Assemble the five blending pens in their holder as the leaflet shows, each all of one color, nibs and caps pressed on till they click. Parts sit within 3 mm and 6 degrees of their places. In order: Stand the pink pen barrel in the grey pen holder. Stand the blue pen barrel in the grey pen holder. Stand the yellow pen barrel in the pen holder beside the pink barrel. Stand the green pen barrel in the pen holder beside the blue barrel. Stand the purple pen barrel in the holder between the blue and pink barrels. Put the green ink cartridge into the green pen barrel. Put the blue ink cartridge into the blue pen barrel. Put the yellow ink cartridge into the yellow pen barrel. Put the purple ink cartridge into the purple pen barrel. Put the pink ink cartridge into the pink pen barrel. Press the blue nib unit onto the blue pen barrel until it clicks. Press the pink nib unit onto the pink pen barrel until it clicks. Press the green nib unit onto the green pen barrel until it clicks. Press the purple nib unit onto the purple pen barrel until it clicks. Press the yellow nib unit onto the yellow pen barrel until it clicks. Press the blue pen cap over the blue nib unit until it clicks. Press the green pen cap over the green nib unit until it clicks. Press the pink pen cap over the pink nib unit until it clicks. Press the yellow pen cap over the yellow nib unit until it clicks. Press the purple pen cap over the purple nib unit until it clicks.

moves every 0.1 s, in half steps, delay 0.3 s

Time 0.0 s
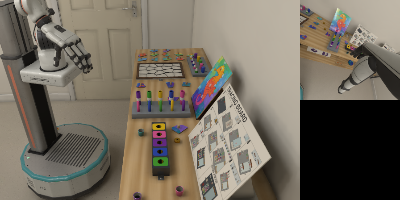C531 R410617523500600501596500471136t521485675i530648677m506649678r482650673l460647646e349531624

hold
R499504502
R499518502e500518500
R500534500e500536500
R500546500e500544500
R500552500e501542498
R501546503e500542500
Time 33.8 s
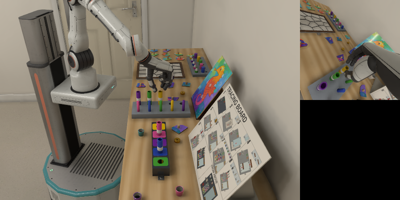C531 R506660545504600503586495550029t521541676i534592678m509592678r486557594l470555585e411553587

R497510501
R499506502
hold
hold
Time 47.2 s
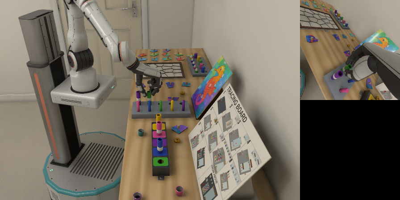C531 R492666546503600502587496550019t521546676i534585678m509586678r486557594l469555585e406552590

Rt502521493i498491496m500492495r500500496l501501496
Rt503527490i497487495m499488494r500500496
R499492502t502525491r500500496l501501496
R499478502i497487495m499488495r500500496l501501496
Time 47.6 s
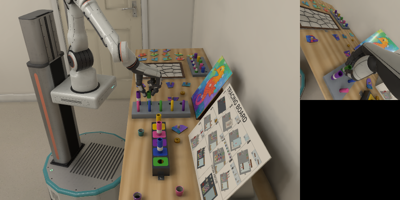C531 R492666546503600502587496550014t521546677i534581678m509583678r486557593l469555584e406552590

R498454499r500500496
R499428494r500501496l500501497
R500414481500502500500r500501496l500501497
R503410462500506500500
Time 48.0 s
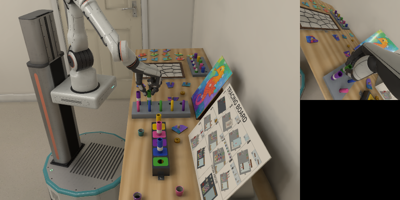C531 R492665546503600503587496550011t521549676i533580678m508582677r486557588l470556580e405552591

R505418439502512501500r499501496l500501497
R507430422502516501500
R508450408502518501500
R510462400500520500500r500502499l500501499
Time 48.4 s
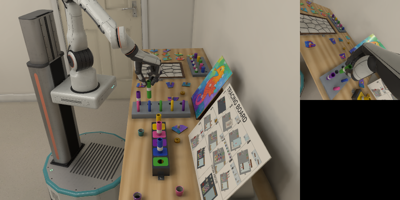C531 R492648542504600502588496548011t521549676i533580678m508582677r486558583l470558575e402551595

R510474398497522501500
R509482395497524501500
R509490395498526499500
R510494393498526499500
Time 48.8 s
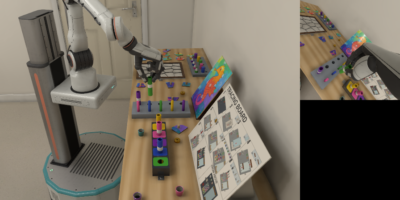C531 R494635523504600503593495536011t521549676i533580678m508582677r486559580l469559573e406552587

R510496393497526498500
R510498393496526500500
R510500393496526500500
R510500393497526498500
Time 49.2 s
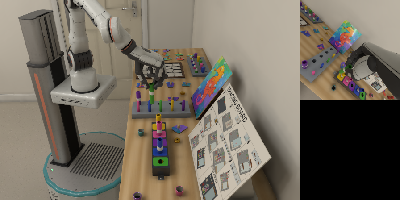C531 R497633500504600502598496518011t521549676i533580678m508582677r486560580l469560573e412555576

R510500393497526498500
R510500393497524498500
R510504393496522500500
R508512397496520500500
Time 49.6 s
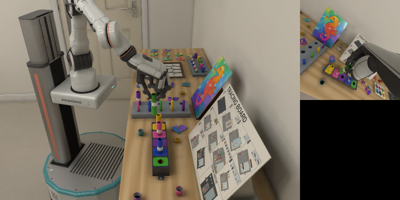C531 R499632477504600501600496500011t521549676i533580678m508582677r486560580l469560573e417561563

R509530402497520498500
R508554415497518498500
R507570436497512498500
R504576460
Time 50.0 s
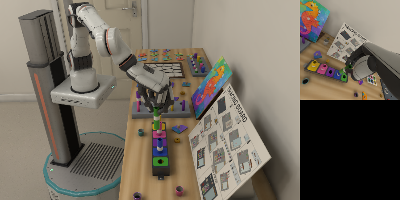C531 R501633453504600500599497483011t521549676i533580678m508582677r486560580l469560573e422571548

R502564482496502500500
R500544496
R500522500
R499510502
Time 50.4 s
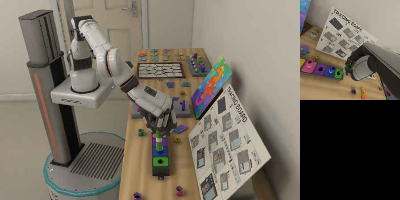C531 R502647439504600500597496475011t521549676i533580678m508582677r486560580l469560573e425581537

R499504502
hold
hold
hold
